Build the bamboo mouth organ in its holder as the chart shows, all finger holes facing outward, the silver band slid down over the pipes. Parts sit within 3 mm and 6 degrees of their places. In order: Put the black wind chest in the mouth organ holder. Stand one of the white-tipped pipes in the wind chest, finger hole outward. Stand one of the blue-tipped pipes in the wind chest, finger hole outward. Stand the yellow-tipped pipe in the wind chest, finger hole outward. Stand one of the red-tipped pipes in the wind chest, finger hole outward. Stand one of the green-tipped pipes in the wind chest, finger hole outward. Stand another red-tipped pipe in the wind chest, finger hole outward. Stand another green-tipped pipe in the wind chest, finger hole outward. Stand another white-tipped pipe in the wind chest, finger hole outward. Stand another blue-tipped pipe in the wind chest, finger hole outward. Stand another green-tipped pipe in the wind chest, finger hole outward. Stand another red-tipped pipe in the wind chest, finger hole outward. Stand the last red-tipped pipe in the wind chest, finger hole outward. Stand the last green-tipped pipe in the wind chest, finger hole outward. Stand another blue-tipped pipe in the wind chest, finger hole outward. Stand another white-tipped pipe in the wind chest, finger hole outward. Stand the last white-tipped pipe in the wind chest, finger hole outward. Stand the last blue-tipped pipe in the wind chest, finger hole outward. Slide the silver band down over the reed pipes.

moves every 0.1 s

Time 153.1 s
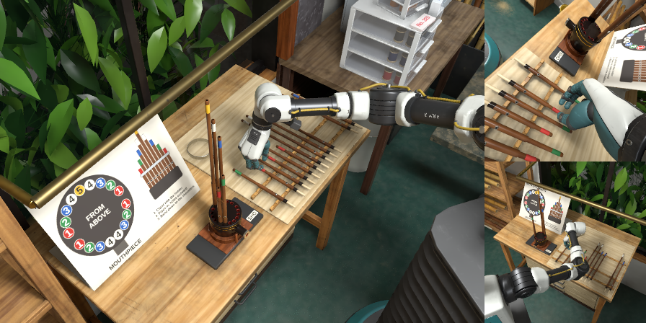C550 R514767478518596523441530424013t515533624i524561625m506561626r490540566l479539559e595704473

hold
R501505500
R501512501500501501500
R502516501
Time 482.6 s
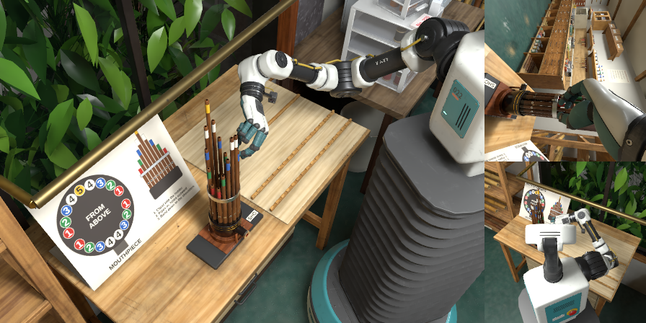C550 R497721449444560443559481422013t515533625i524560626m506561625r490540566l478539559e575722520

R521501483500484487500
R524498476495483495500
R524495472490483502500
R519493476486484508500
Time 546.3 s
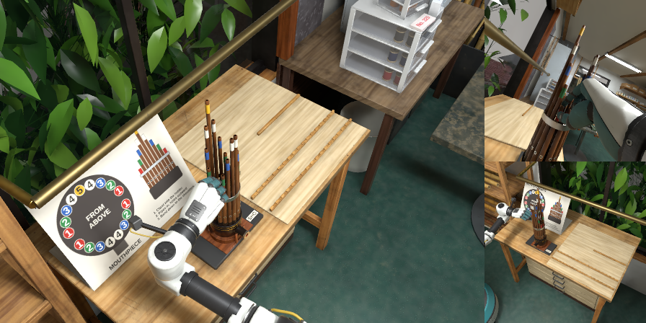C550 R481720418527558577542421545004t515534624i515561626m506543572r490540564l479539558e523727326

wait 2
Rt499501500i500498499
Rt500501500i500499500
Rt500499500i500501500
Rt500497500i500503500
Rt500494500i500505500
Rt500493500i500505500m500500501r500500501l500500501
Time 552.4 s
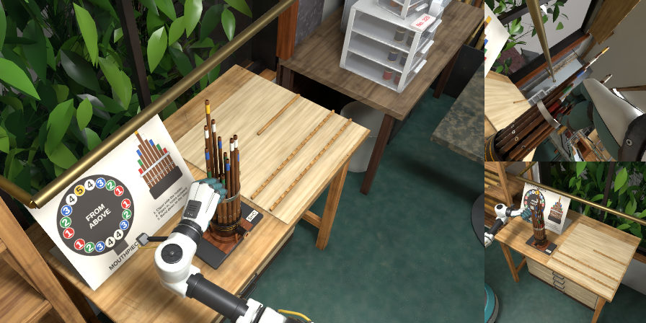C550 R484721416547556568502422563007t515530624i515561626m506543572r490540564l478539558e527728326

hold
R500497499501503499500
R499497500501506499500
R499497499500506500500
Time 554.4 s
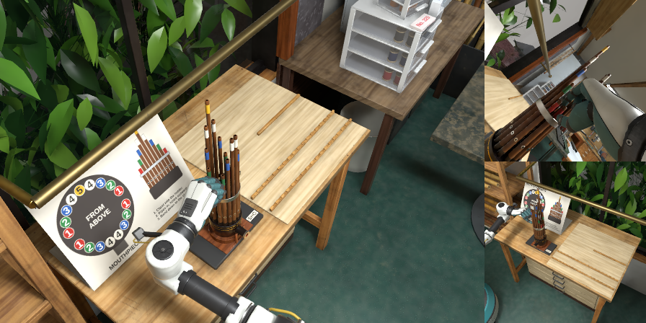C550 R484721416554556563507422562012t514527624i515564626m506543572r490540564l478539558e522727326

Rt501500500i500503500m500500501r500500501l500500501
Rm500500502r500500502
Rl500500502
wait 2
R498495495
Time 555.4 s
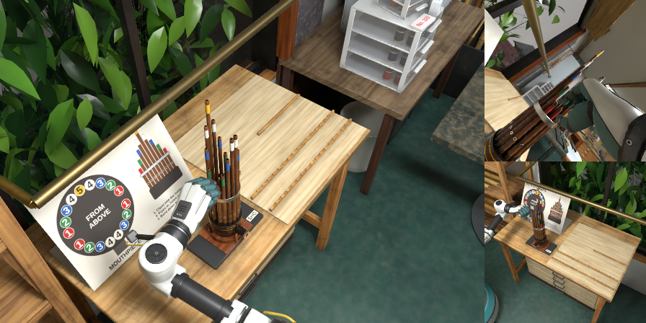C550 R480717412554556563508422562014t515527624i515567626m506543574r490540566l478539560e519727324

R495489493508503510500
R497490496510504513500
R497490497511505515500
R497491497511505515500
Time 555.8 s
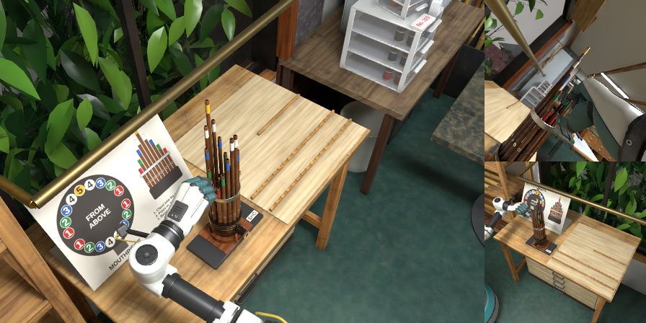C550 R478714411548556567522418553014t515527624i515567626m506543574r490540566l478539560e515726324

R497491496511505514500
R497491496511505514500
R497491497511505515500
R499491499511505515500
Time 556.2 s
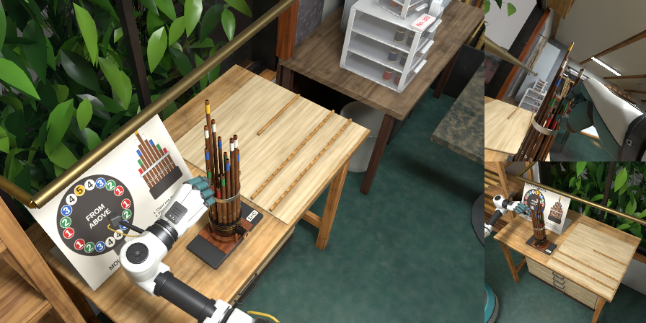C550 R476711410540554574546418535014t515527624i515567626m506543574r490540566l478539560e511724324

R501491501511505515500
R502491502511505514500
R502491503511505514500
R502491503511504515500
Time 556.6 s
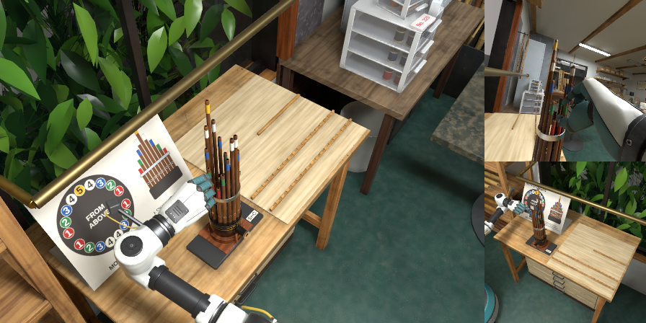C550 R476708411535550579565426518014t515527624i515567626m506543574r490540566l478539560e507721325

R502492502511504515500
R501492502511505513500
R501493502509504512500
R503496505506502508500
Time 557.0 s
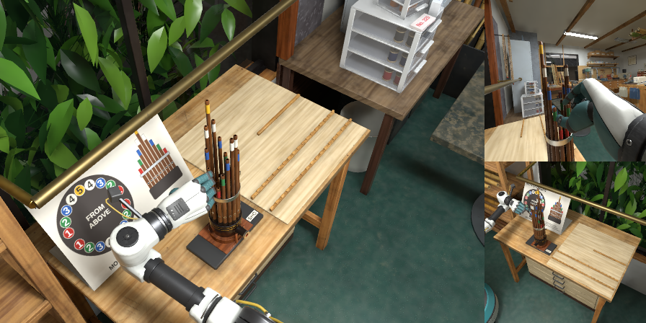C550 R476705413530544585579439503014t515527624i515567626m506543574r490540566l478539560e504718326

R504500507502501503500
R504501506
R502501503500500500500
hold
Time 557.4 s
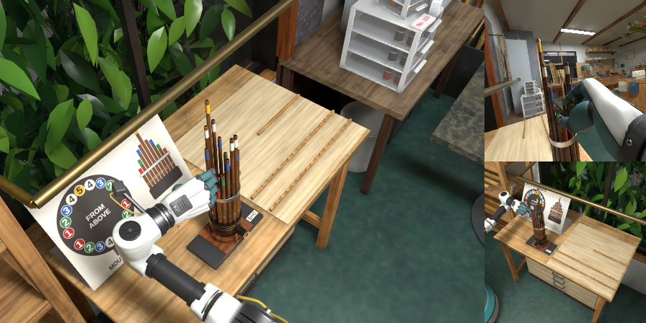C550 R477706416530543585581441501014t515527624i515567626m506543574r490540566l478539560e505716328

R500498499
hold
hold
R502500501t500501500i500499500
R504502504t500508499i501491498l501500499
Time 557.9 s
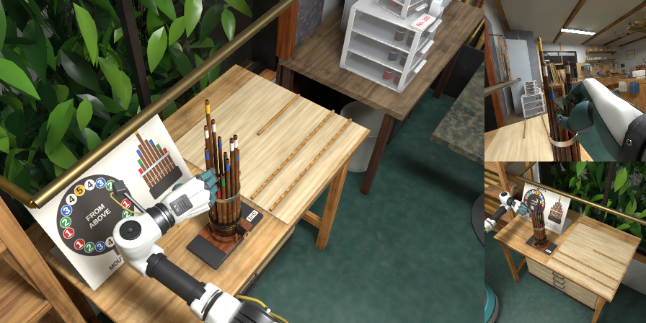C550 R478706417530543585581441501013t515527624i515566626m506543574r490540566l478539560e504716328

R504502506t500503500i500497500l501500500
R503502506t500510498i501489497m500500499r500500499l501500499
R503501505t499498501i499503501m500500501r500500501l500500501
R503500504t500498501m500500501
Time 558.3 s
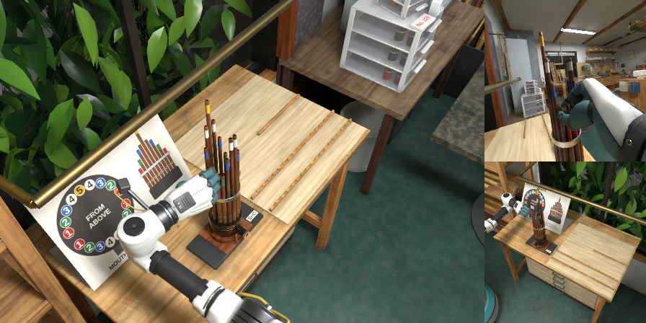C550 R479708420530543585581441501004t515533624i516560625m506543574r490540566l479539559e505715329

R502499503r500500501
R501499501t500498500
R501499499
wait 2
Rt500505500i501494500
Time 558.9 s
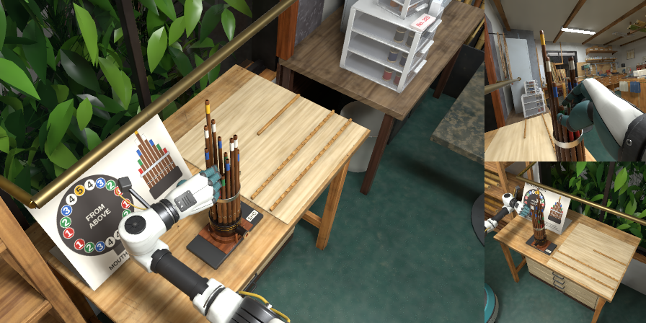C550 R479708421530543585581441501009t515530624i515564626m506543575r490540566l479539560e505715330

hold
Rt500505500i501493500
Rt500501500i500497499
Rt500502499i500497498m500500498r500500499l500500499
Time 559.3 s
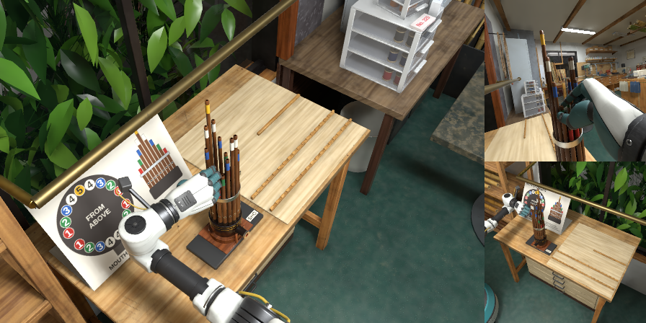C550 R479708421530543585581441501003t515533625i516559626m506543575r490540566l479539560e505715330

Ri500497499r500500498l500500498
Ri500498499m500500498
Rm500500498r500500498
hold
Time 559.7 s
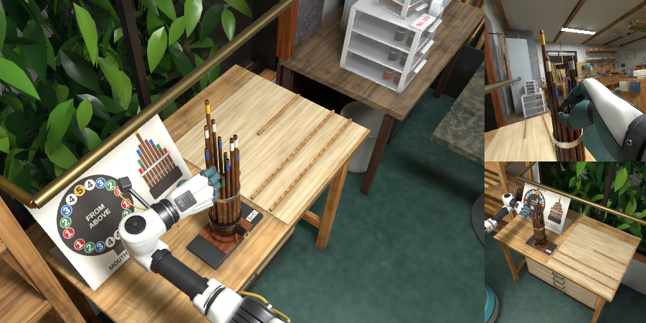C550 R479708421530543585581441501004t515533624i516559625m507544572r490540564l478539558e505715330

hold
hold
R501497499
R501497499500498500500
R502497498500495500500
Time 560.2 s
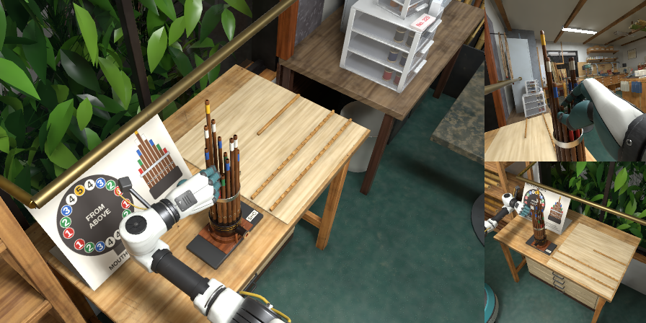C550 R479708421528543586581441503004t515533624i516559625m507544572r490540564l478539558e505715330

R502498498500493500500
R502497498501492500500
R502497498501493500500
R502498498500495500500
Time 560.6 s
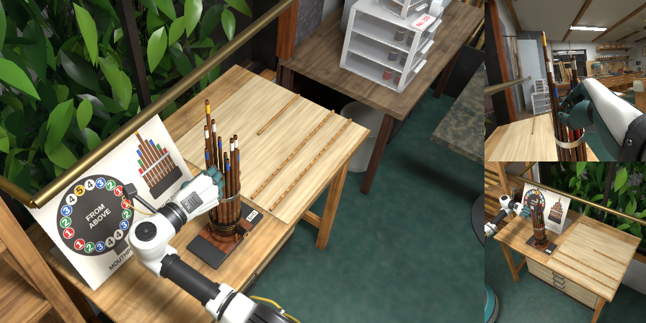C550 R479708421519543588580441511004t515533624i516559625m507544572r490540564l478539558e511720329

R501498498500497500500
hold
hold
hold
R501498499
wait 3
Rt500501500i500499500
Rt500501500i500499500
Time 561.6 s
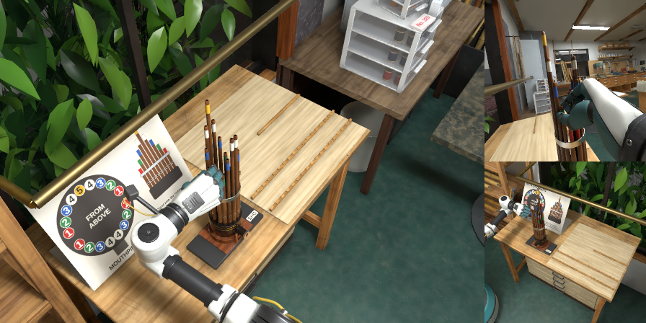C550 R479708421517543589580441513004t515533624i516559626m507544571r490540564l478539558e513721329

Rt500498500i500502500
Rt500496500i500504500
hold
Rt500498500i499504500
Rm500500501r500500501l500500501
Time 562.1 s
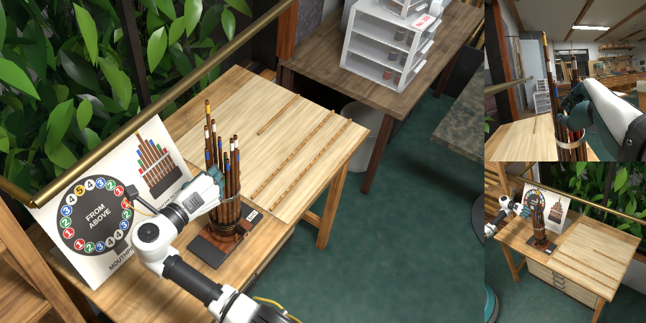C550 R479708421518543589580441513010t515529624i515563625m507544571r490540564l478539558e513721329

Rm500500502r500500502
Ri500501500
Rm500500502
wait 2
R499496493
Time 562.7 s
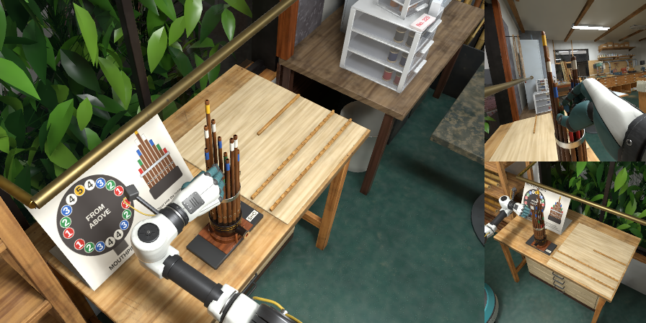C550 R479708421518543589580441513010t515529624i515565625m507544574r490540566l478539559e513721329

R498493487
R498491484l501500501
R498491484
R497493486499500501500
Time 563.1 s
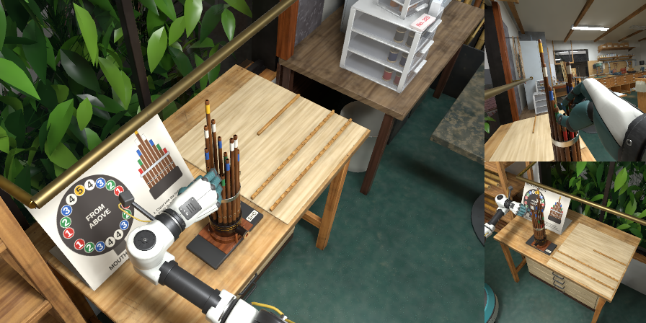C550 R478705415517543589580441513011t515529624i515565625m507544574r490540566l479539560e513722327

R495496488498499501500
R489500491495496503500
R484505493492493505500
R478508494488490507500
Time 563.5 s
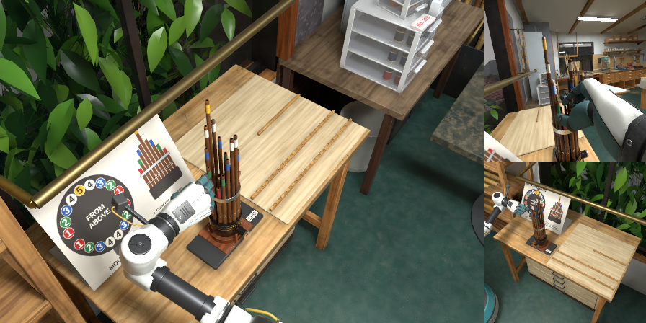C550 R472708412508552585582448524011t515529624i515565625m507544574r490540566l479539560e511723324

R474510495486489508500
R473512497485488509500
R475514501484488509500
R479517507482489510500
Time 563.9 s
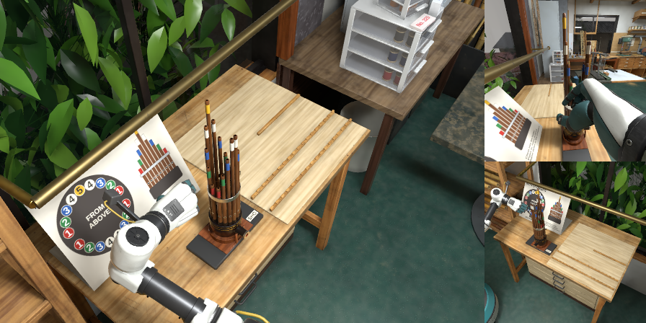C550 R460715411487570571581466548011t515529624i515565625m507544574r490540566l479539560e506722322

R483520512482491510500
R487526513481494509500
R490533511480497509500
R493542507480501507500
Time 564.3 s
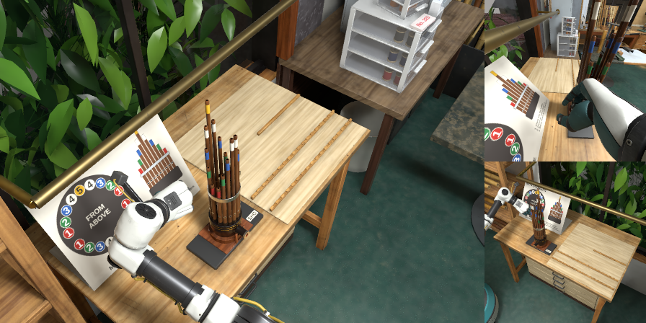C550 R454726415474582550580490559011t515529624i515565625m507544574r490540566l479539560e504717327

R496550503479504505500
R498553499479506503500
R498550496479506503500
R494538496480503507500
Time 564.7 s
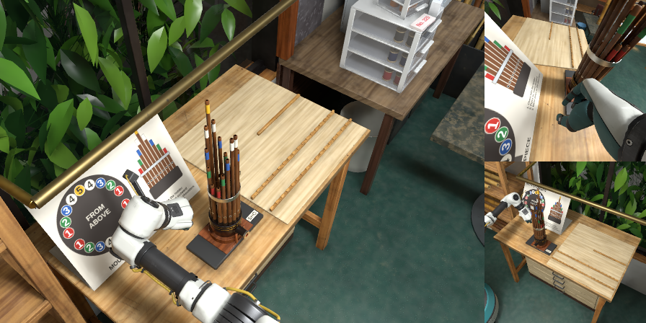C550 R452752415470593522584515552011t515529624i515565625m507544574r490540566l479539560e499710330

R490524497482500511500
R488515498484497514500
R488511499485496516500
R490508499486496515500
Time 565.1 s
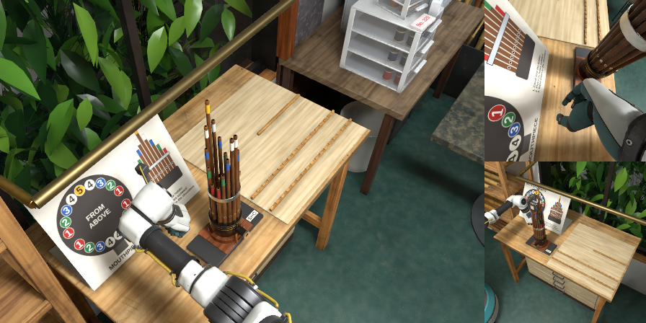C550 R446759414451587498576544548011t515529624i515565625m507544574r490540566l479539560e497703334

R492506498488497514500
R495504497491498511500
R498502497495498508500
R500499498498499504500
